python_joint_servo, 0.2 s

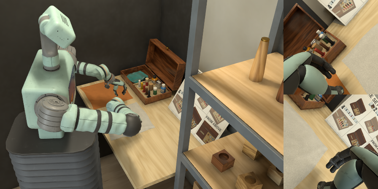R joints 77 7 -98 96 54 -85 123, 348 131 79, -1 -1 -100, 91 41 -1, 30, tips 13 18 104, 18 61 105, 3 61 105. L joints -30 50 4 129 36 -69 68, 285 424 83, 2 1 -100, -93 -38 -3, 28, tips 13 -20 104, 18 -60 106, 3 -60 105. Torso joints 300. Base. Camera 313 -1149 1218, 5 81 -59, 100 -6 0
right.servo_j([1.350, 0.129, -1.711, 1.669, 0.936, -1.483, 2.146])
right.gripper.move(0.030)
right.move_thumb(0.013, 0.018, 0.104)
right.move_index(0.018, 0.061, 0.105)
right.move_middle(0.003, 0.061, 0.105)
left.servo_j([-0.521, 0.874, 0.067, 2.257, 0.629, -1.211, 1.195])
left.gripper.move(0.028)
left.move_thumb(0.013, -0.020, 0.104)
left.move_index(0.018, -0.060, 0.106)
left.move_middle(0.003, -0.060, 0.105)
torso.move(0.300)
base.move(0.000, 0.000, 0.000)

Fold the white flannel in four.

right.servo_j([1.332, 0.029, -1.723, 1.524, 0.922, -1.453, 2.141])
left.servo_j([-0.498, 0.814, -0.006, 2.254, 0.567, -1.231, 1.203])
left.gripper.move(0.030)
left.move_thumb(0.013, -0.018, 0.105)
left.move_index(0.018, -0.061, 0.106)
left.move_middle(0.003, -0.061, 0.106)
